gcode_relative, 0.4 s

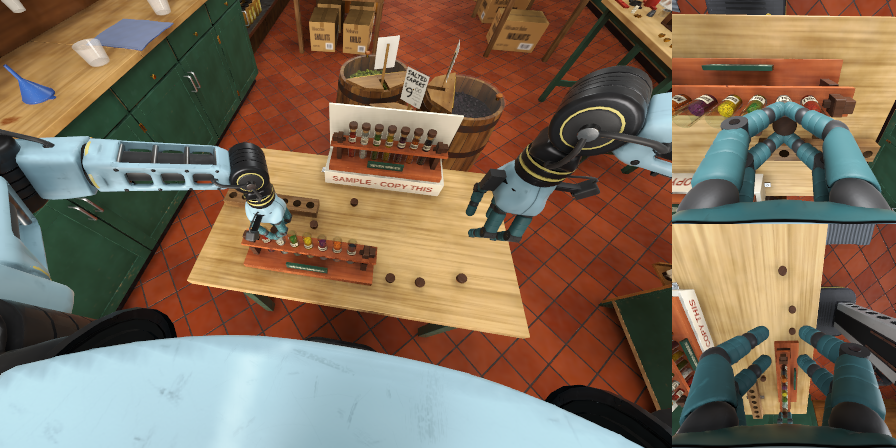R 384 -221 312, 0 0 -100, -100 2 0, 30, tips 19 -23 131, 19 23 131, -19 23 131, -19 -23 131. L 390 211 151, 0 0 -100, 0 100 0, 0, tips 19 6 130, 19 -4 131, -19 -5 131, -19 5 131. Base. Head 9 59. Camera 120 10 687, 50 8 -86, 16 -99 0

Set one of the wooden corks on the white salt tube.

T1 G91 G1 X0.0 Y0.0 Z0.0 A0.0 B0.0 C0.0 S29.6
T2 G91 G1 X0.0 Y0.0 Z0.0 A0.0 B0.0 C0.0 S12.7
T2 M100 (thumb) -0.9 15.5 5.4
T2 M100 (index) 0.0 -23.6 9.2
T2 M100 (middle) 0.0 -22.3 9.4
T2 M100 (ring) 0.0 23.9 9.8
